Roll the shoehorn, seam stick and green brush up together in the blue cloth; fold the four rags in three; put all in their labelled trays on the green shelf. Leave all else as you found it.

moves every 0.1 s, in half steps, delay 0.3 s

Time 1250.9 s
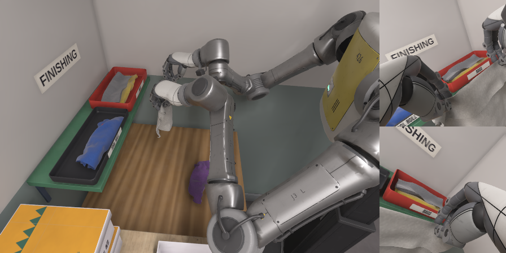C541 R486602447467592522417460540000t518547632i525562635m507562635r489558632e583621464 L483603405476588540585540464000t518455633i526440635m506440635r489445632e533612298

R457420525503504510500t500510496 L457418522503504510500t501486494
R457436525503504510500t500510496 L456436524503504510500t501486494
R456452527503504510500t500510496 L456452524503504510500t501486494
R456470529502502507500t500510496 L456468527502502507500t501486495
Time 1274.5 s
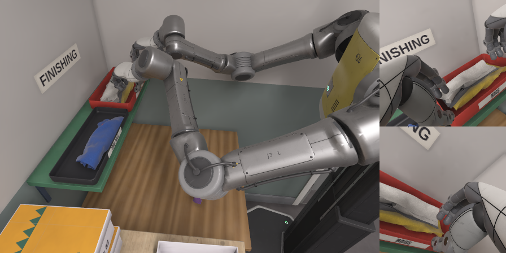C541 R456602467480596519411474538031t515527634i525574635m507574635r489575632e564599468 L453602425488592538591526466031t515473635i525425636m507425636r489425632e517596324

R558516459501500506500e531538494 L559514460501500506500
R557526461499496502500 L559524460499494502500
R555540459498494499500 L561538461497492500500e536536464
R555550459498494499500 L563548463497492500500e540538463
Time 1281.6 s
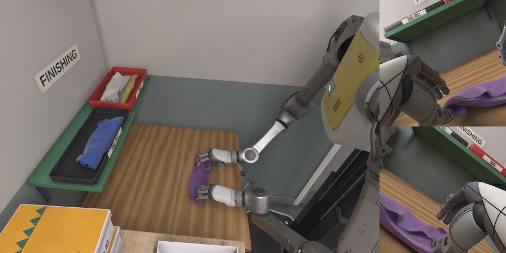C541 R526706416437577502423437510033t515526634i525575635m507575635r489575632e638644461 L526705377446580527582557497027t515471635i525428636m507428635r489428631e602642290

R503486500499500504500t500499501i500501501r500502500
Rt500499500i501500500
Rr500502500
hold
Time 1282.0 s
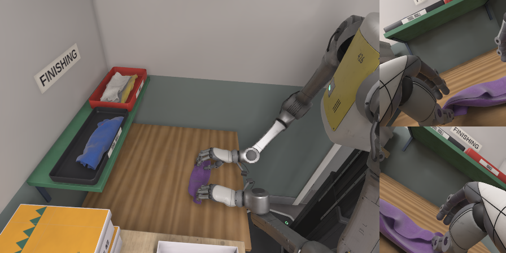C541 R526704416434575502426434510029t515529634i525573635m507574635r489573632e638644462 L526705377446580527582557497027t515471635i525428636m507428635r489428631e602642290

hold
R504502498500500503500i499500500
R507508498501500506500
R507510498502500507500
R507508498502500507500
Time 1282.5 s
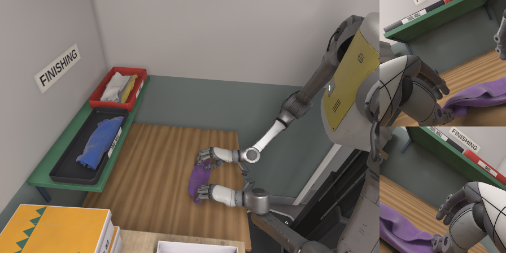C541 R526703416433574502427433510030t515528634i526573635m507574635r489574632e638644462 L526705377446580527582557497027t515471635i525428636m507428635r489428631e602642290

R504508498501500506500
R503506500501500506500i500501500r500499500
R500502500499500504500i501500500
R497500500500500503500
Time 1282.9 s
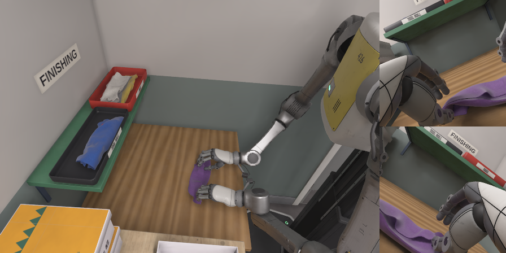C541 R527704416430571503429430510030t515528634i525573635m507574635r489574632e636644462 L526705377446580527582557497027t515471635i525428636m507428635r489428631e602642290

R494500501500500503500i500499500
R489500501m500499500
R486498502500500503500t500503500i499499500r500497500
R489498501t500501500r500499500
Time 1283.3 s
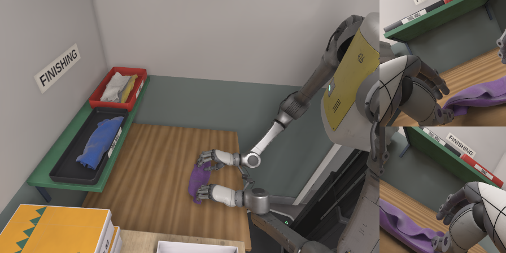C541 R527705416427569502432427510030t515528634i525574635m507574635r489574632e635644461 L526705377446580527582557497027t515471635i525428636m507428635r489428631e602642290

R492498501500500503500t500503500i500498500m500499500r500497500
R494498501t500500501i500499500r500501500
R497498500500500503500
R500496500500500503500t500500499r500501500
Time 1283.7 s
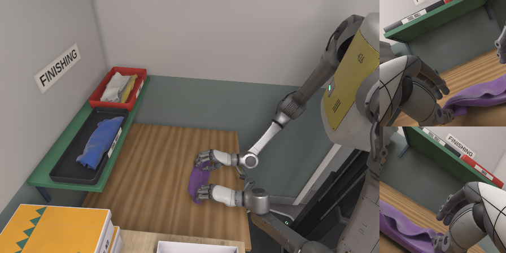C541 R524706416426567503433426509028t515529634i525573635m507573635r489572632e632644460 L526705377446580527582557497027t515471635i525428636m507428635r489428631e602642290

R501492498500500503500t500500499m500499500
R501490498500500503500t500501500i500499500r500499500
R500490500500500503500m500499500
R502490501499500504500
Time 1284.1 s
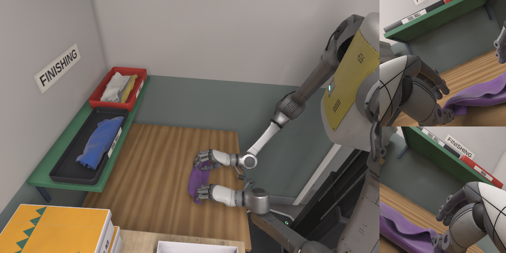C541 R523705416425566503435425509026t515530635i524572635m507572635r489572632e631643460 L526705377446580527582557497027t515471635i525428636m507428635r489428631e602642290

R502492501500500503500
hold
R501498498
hold
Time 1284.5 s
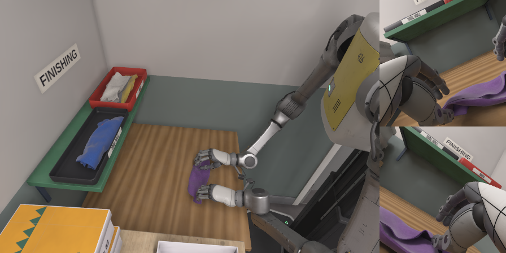C541 R523703416423564503436424509024t515531634i524571635m507571635r489572632e631643461 L526705377446580527582557497027t515471635i525428636m507428635r489428631e602642290

hold
hold
R499498502499500492500m500499500r500499500
R496500502499500482500t500501500i500499500
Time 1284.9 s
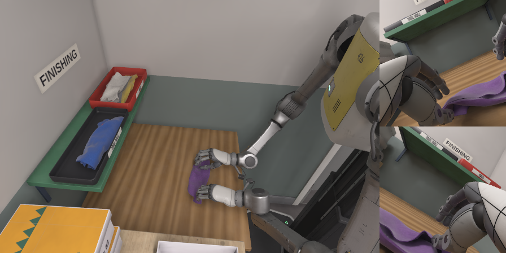C541 R523703416423564503436423509024t515531635i524571635m507571635r489571632e631643461 L526705377446580527582557497027t515471635i525428636m507428635r489428631e602642290

R496500502499500476500
R499500502499502476500m500499500r500499500
R499500502499500476500
R497498500499500476500i500499500m500499500
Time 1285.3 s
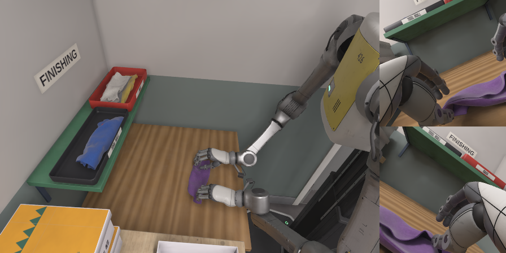C541 R522703416427569503432428509023t515531635i524570635m507570635r489571632e632643461 L526705377446580527582557497027t515471635i525428636m507428635r489428631e602642290

R497498500497500478500
R497498500499502479500t500501500r500499500
R496500502500502477500
R497500500500500477500t500501500i500499500m500499500
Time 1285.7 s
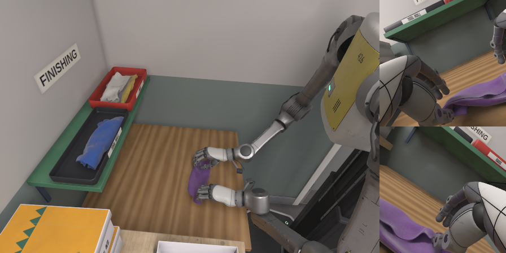C541 R522704417443582502419443510022t515532635i524569635m507569635r489570632e637644459 L526705377446580527582557497027t515471635i525428636m507428635r489428631e602642290

R497502500499500476500
R499502502499500476500t500501500m500499500r500499500
R497502500499500476500
R498502499497500475500t500501500m500499500
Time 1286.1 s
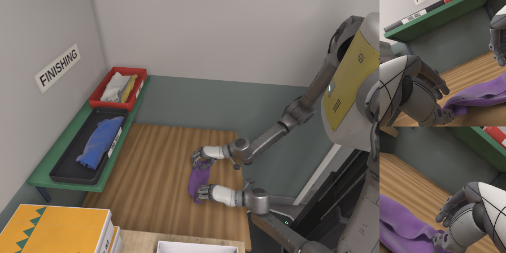C541 R521705417455590501411456511020t516532635i524569635m507569635r489569631e639646453 L526705377446580527582557497027t515471635i525428636m507428635r489428631e602642290

R497502500497502475500i500499500
R499502502497502475500t500501500m500499500r500499500
R498500499497500475500
R498500499499500476500t500502500m500499500r500498500
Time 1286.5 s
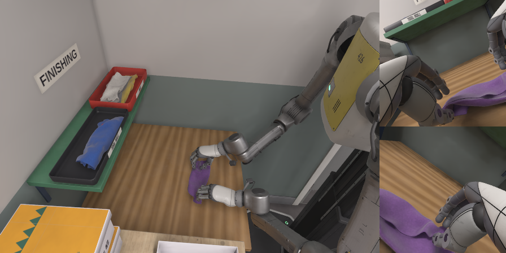C541 R521706417472596499405472511018t516533635i524568635m506568635r489568631e635645454 L526705377446580527582557497027t515471635i525428636m507428635r489428631e602642290

R500500500500500484500t500502499r500497500
R503496500t501508498i500497499m500498499r500495500e489496511
R507496501499500502500t501512497i500494499m500497499
R507498501500500503500t501513496i499493498m500497499
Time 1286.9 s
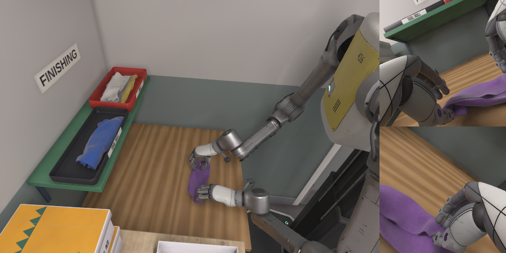C541 R521707417491600497401491512016t516535635i524567635m506566635r489566631e628644456 L526705377446580527582557497027t515471635i525428636m507428635r489428631e602642290

R507500501500500503500t500509497m500497499r500499500
R506500499t500505498i500497499r500498500
Rt499504498
Rt499504499m500498500
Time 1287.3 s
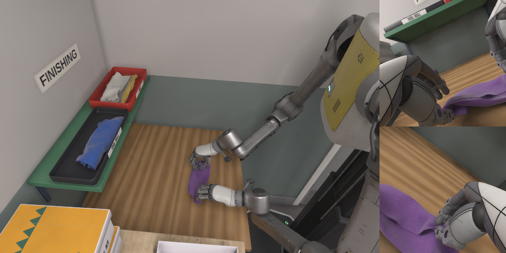C541 R522707416491600497401491512000t518546631i524561634m506564634r489562631e627644458 L526705377446580527582557497027t515471635i525428636m507428635r489428631e602642290

Rt499504499
Rt499505499i499496499
Rt500505498m500498499r500499500
Rt500507497i499495498m500497499
R503500500t500508497i499494498r500499500
R503502500t500508497
Rt500508497
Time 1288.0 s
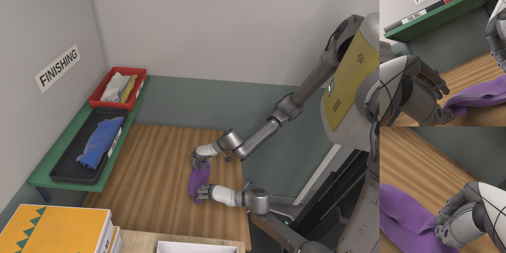C541 R522707416490599497401491512000t518547632i524561634m507562634r489560631e628644457 L526705377446580527582557497027t515471635i525428636m507428635r489428631e602642290

R502500501t500508497
R502500501t500509497m500497499r500499500
Rt500509497
Rt500509497i499493498
Rt500507497r500499500
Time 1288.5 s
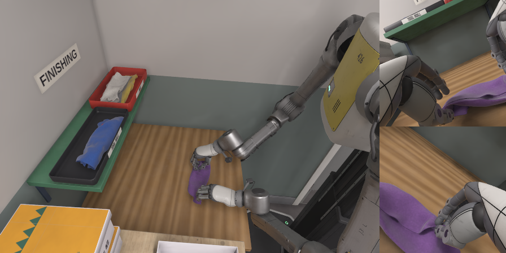C541 R522708416490599497401491512000t518547632i524561634m507561634r489559631e628644457 L526705377446580527582557497027t515471635i525428636m507428635r489428631e602642290

Rt500507497i500494498m499498499
Rt500507497m499497499
Rt500507497
Rt500507497
Rt500507497
Rt500507497
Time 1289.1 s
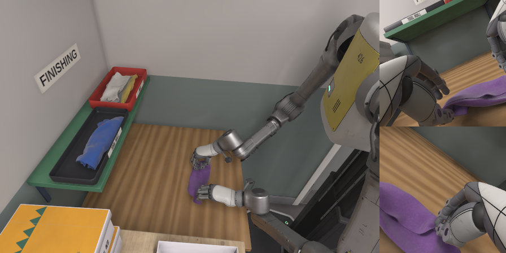C541 R522708417490599497401491512000t519550631i524560634m506560634r489558631e628644457 L526705377446580527582557497027t515471635i525428636m507428635r489428631e602642290

Rt500507497
Rt500507497
Rt500507497
R503498500502500501500t500507497
R504494501500500503500t500507497
R504488501499502504500t500507497
R506484502499502504500t500507497
R506484502499502504500t500507498
R508484503501502506500t500507498
R509484502t500507497
